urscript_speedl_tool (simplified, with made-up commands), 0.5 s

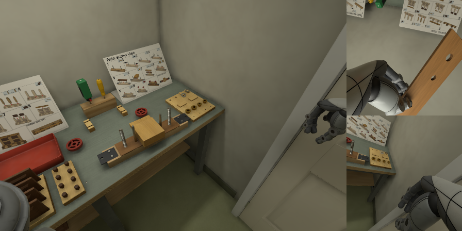R 404 353 323, -1 100 0, -1 0 100, 21, tips 15 32 135, 25 69 136, 6 69 135, -11 44 71. L -654 -18 419, -95 -24 22, -4 -60 -80, 1, tips 17 -41 134, 25 -59 135, 7 -57 136, -11 -47 60. Base. Head 20 41. Camera 1473, 0 66 75, 100 0 0

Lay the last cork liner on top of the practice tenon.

right: speedl(in_tool([0.000, 0.000, 0.000, 0.00, 0.00, 0.00]), a=5)
right: rq_move(204)
right: set_thumb([0.000, 0.000, 0.000])
right: set_index([0.000, 0.000, 0.000])
right: set_middle([0.000, 0.000, 0.000])
right: set_ring([0.000, 0.000, 0.000])
left: speedl(in_tool([-0.029, -0.074, -0.091, 0.07, -0.50, 0.51]), a=5)
left: rq_move(255)
left: set_thumb([0.000, 0.000, 0.000])
left: set_index([0.000, 0.000, 0.000])
left: set_middle([0.000, 0.000, 0.000])
left: set_ring([0.000, 0.000, 0.000])
set_base([0.000, 0.000, 0.000])
set_head([0.00, 0.00])
